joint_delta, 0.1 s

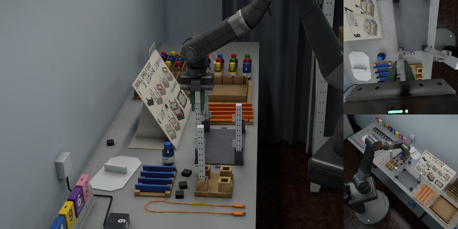R joints -23 40 81 0 59 86, 567 150 217, 0 1 -100, -89 -46 0, 19. Torso joints 526. Base. Camera -358 1453 936, 57 -71 -42, -80 -60 -5

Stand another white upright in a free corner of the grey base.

R500503500501497499519
